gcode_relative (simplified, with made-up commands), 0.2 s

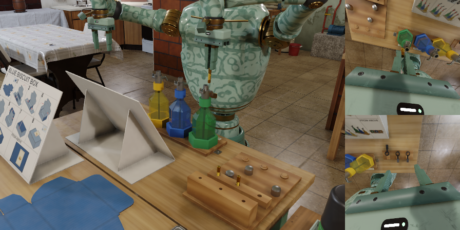R 393 -409 306, 1 0 -100, 0 -100 0, 62. L 441 119 315, 1 0 -100, -21 -98 0, 9. Base. Camera 1355 536 590, -77 -48 -42, -53 85 1

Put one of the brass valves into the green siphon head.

T2 G91 G1 X-8.5 Y-11.4 Z0.8 A0.0 B0.0 C0.0 S0.0
